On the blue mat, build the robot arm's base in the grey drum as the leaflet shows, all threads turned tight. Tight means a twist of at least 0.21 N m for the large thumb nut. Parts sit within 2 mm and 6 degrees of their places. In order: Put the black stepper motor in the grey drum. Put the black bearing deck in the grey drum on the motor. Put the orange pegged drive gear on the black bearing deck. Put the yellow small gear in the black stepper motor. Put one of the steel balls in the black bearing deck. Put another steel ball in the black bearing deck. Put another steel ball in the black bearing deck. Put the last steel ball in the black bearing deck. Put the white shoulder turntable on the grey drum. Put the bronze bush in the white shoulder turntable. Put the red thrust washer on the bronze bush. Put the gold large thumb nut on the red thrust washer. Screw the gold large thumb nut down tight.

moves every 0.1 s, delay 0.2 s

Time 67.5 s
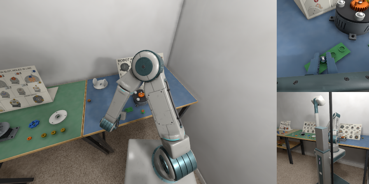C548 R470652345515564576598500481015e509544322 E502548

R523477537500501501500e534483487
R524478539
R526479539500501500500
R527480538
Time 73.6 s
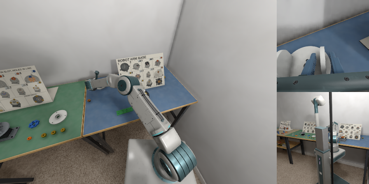C548 R417649421508558581599501490032e487583338 E502548

hold
hold
R500498499
R503490496500501500500
R506480489500503500500
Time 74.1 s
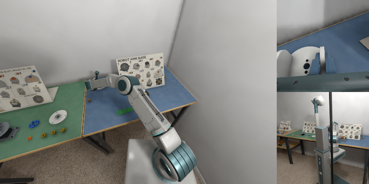C548 R418648421508557582599501490010e487583338 E502548

R514474476501507500500
R522473463502511500500
R527474457502513500500
R530475457502514500500
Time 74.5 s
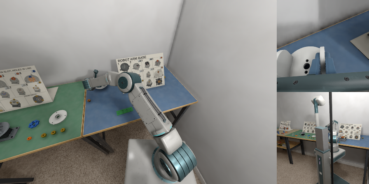C548 R422640413514556582599501483010e489576336 E502548

R532476458501515499500
R534477459501515499500
R537478460501515499500
R540480462501516500500
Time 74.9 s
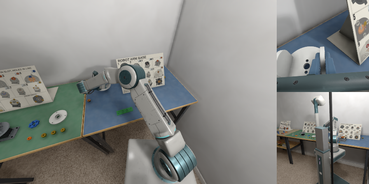C548 R435630395530554579593500464010e493562330 E502548

R543481463500517500500e517477488
R545483465500517500500
R548485469499517500500
R549487471499517500500
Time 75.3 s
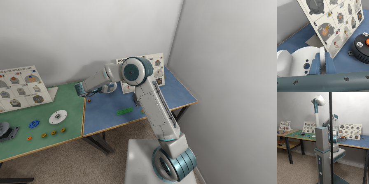C548 R452622379547553571583501444010e499551323 E502548

R552490475499518500500
R554493479500518501500
R556497483499518501500e525484491
R557500486499519501500e525487493
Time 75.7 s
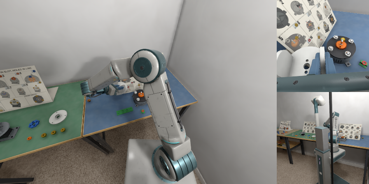C548 R474617368563553557567500426010e508541317 E502548

R557504491499519502500e524489494
R555507495499519502500
R549510497499517502500
R539513498499514502500
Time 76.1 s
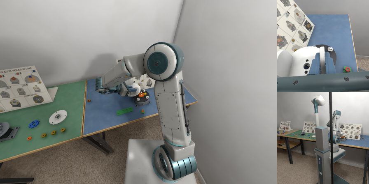C548 R498618363575555538545500411010e519535313 E502548

R521515499500508501500
R507515500
R500509500
hold
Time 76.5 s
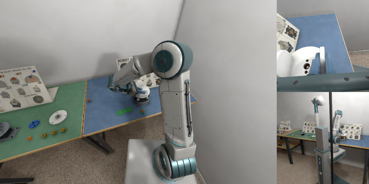C548 R511624362579557524529500404010e524535314 E502548

hold
hold
R500507500
R500514500
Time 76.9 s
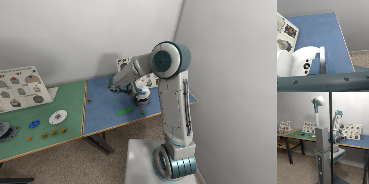C548 R511625362579557524529500404010e523536316 E502548

R500514501
R500509501
hold
R500501499
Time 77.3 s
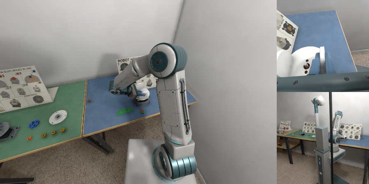C548 R511630362579557524529500404010e522538318 E502548

hold
hold
R500500500500500500512
hold
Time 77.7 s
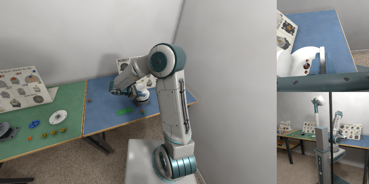C548 R511631362579557524529500404010e522538319 E502548

hold
hold
R501487500
R499474500e508490487
R492468500500498500500
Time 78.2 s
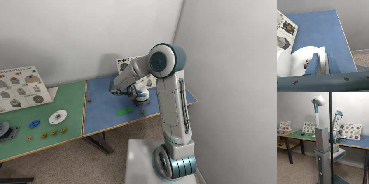C548 R511631362579557524529500404022e522538319 E502548

R482472502500494500500
R466483502500490501500
R452495502499487501500
R446504503499485501500
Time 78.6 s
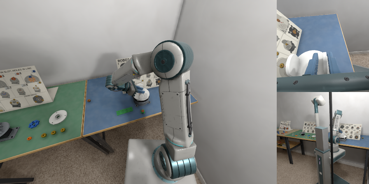C548 R507619363578557527533500406022e524534313 E502548

R445509503500485500500
R446511502500485500500e475517514
R445513503500484501500e475518514
R446514503500484501500e474518510
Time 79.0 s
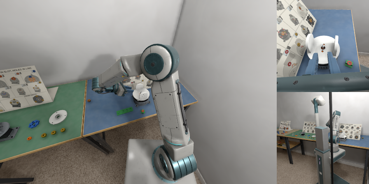C548 R486619364570558542552500414022e514538315 E502548

R446514502500484501518e473519507
R446515502500483500500e473520506
R446516503500483500500
R446516502500483501500
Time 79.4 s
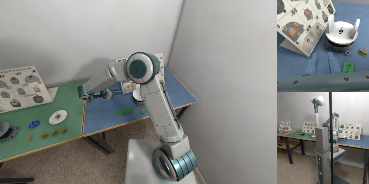C548 R462625365558559556570500428038e503546320 E502548

R446516502500482501500
R446516502501482500500
R446517502501482500500
R445517502501482500500
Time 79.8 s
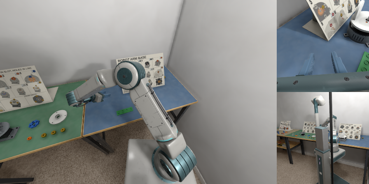C548 R439632365542559569585500448040e491555322 E502548

R446517501501482500500
R446517500501481500500e479524499
R447516500501481501500
R454514500501484501500
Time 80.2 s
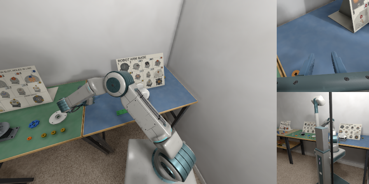C548 R415639366523559578596500471040e480565320 E502548

R465510500501487500500
R481506500
R494501501500497501500
hold
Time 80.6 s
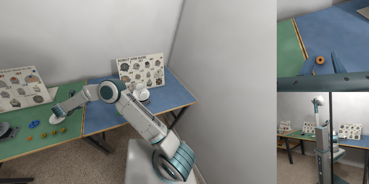C548 R396645366505558581600500494040e472574319 E502548

hold
R502513505
R503525510
R503526512
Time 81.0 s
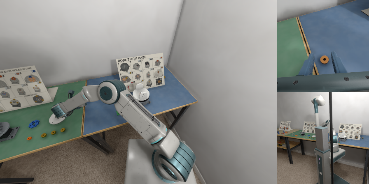C548 R394645366502558582600501497040e472574319 E502548

R501517509
R500508504
hold
hold
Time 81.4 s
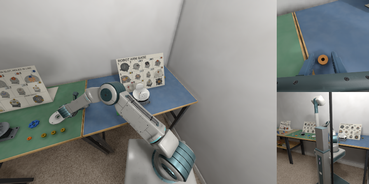C548 R395654370502558582600501497040e471579321 E502548

hold
hold
R501500500500500500477
hold
hold
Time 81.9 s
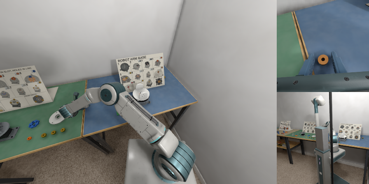C548 R395655370502558582600501497040e471580322 E502548

hold
R501498500
R505489500501501500500
R512478500503503500500
R528473500505507500500
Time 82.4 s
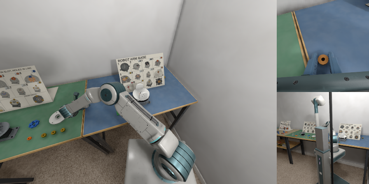C548 R395655370503558582600501497025e471580322 E502548

R544473501506510499500
R552475502506512499500
R554477501506513499500
R555479501505513498500
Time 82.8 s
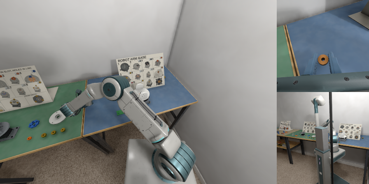C548 R409644370511551585599501486025e476570321 E502548

R556479501504513498500
R556480500503513499500e524477501
R556481500503514499500
R556483501502515499500
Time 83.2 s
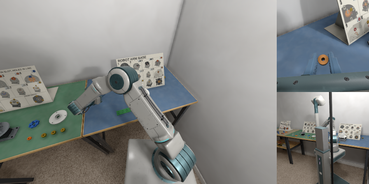C548 R433635371528545585595501468025e485558320 E502548

R556483500500515499500
R557484500499515500500
R557485500499515501500
R557487501498515501500
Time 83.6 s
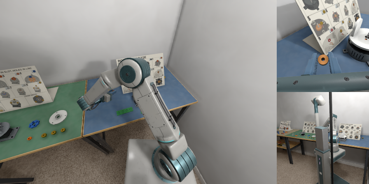C548 R456628371545543578587500450025e496549320 E502548

R557489501497516502500e531483495
R557491501497516503500
R557493501496516503500
R556498502496516504500
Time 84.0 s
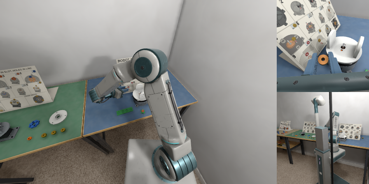C548 R481623371560546565573501432025e509540317 E502548

R553504504496516505500
R539513507496514505500
R523519507497511504500
R509514505498506503500
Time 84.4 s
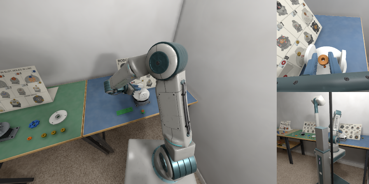C548 R503623373570554547556500417025e520535314 E502548

R502505502
hold
hold
R500505500501500499500
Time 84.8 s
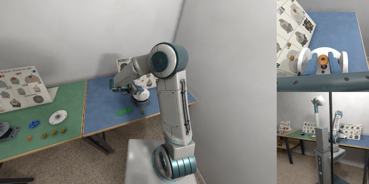C548 R507628374571557540549500413025e522537317 E502548

R500510500
R499511500
R499509500e500506508
R500505500
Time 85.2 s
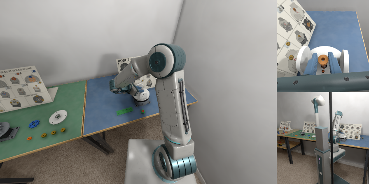C548 R507630374572556541549501413025e522538319 E502548

R500502500
hold
hold
R500506500
R500511499499501501500
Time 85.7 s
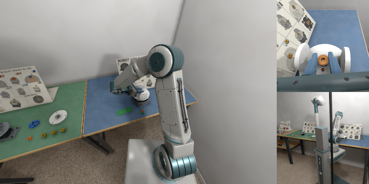C548 R507632374572556541549501413025e521540321 E502548

R500511500
R499507500
hold
R500503499
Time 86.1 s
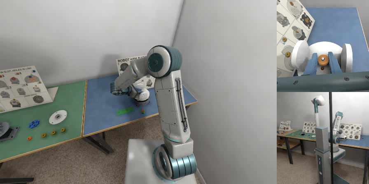C548 R507636374572557540548500412025e521541322 E502548

hold
hold
R500502500498499503500
R500501500497498504500
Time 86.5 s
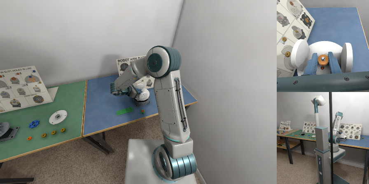C548 R507636374572557540548501413025e520541323 E502548

R500501500498492504500
R500501501499488502500
R500502500499497501500
R500501499499510500500
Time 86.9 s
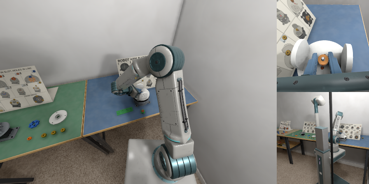C548 R507636374568560542553501415025e523539321 E502548

R501500499499517499500
R501499499500516499500
R500500500500503500500
R500501500501490500500
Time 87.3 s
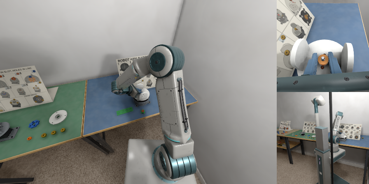C548 R507637374570561536546500411025e522541323 E502548

R500499500502490498500
R500500500502496496500
R500500500
R500500500501500499500
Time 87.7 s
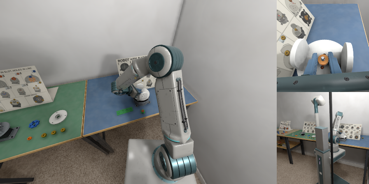C548 R507637375569560540549501413025e521540322 E502548

hold
hold
R500501500500501500500
R500503500500501499510
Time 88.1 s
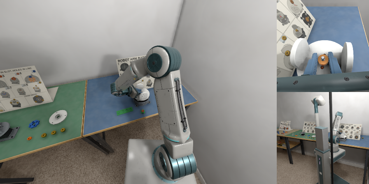C548 R507637374571557541550500413025e520541322 E502548

R500503500500501499509
hold
hold
hold
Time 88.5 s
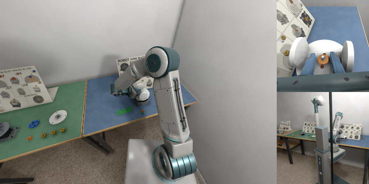C548 R507637374572557540549500413034e520542323 E502548

hold
R496489499499499501500
R488479497498498503500
R471482491496495507500e504490488
R458492484494493510500
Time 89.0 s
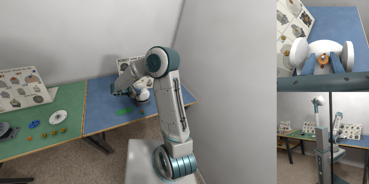C548 R506636374572557540549500413034e520541322 E502548

R462499472493493511500
R475503459494493510497
R499509454494493509497
R518514456494493508500
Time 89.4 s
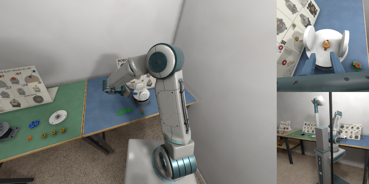C548 R492631367560569541556500417034e521537316 E502548

R531519462494494507500
R534522467495494505500
R530522477496495503500
R524519485498497502500e509497494
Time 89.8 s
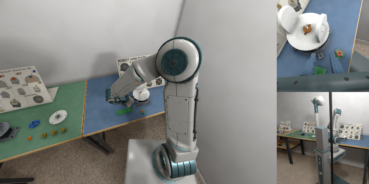C548 R497637349547578540565500424031e527529304 E502548

R514512493499499502500
hold
hold
hold
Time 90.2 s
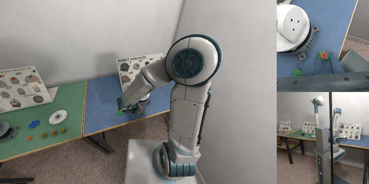C548 R508645342542581540569500427031e530526299 E502548

R504514503
R507526506499499499500
R507527507499499499500
R505519504
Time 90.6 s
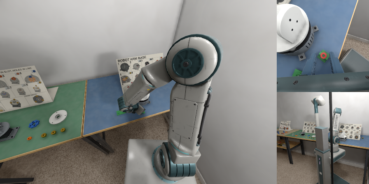C548 R508647343542581540568501427031e530527302 E502548

R502510501
hold
R500500501
hold
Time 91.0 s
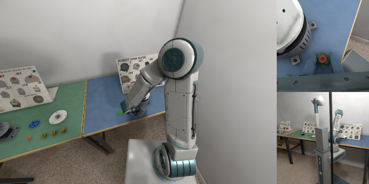C548 R510656344542581540569499428031e529532311 E502548

R501500500500500500484
hold
hold
hold
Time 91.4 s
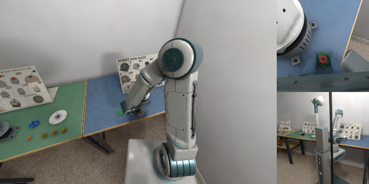C548 R510656344542581540569499428019e529532311 E502548

R499498500
R497491500
R493482500500501501500
R481474500499502502500
R470470501497503502500
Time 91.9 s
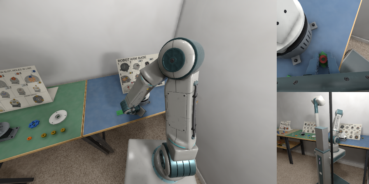C548 R510654344542581540569499428019e529531310 E502548

R467467507497503502500
R472464513498503502500e503495491
R480462520499502502500e506496493
R486462525
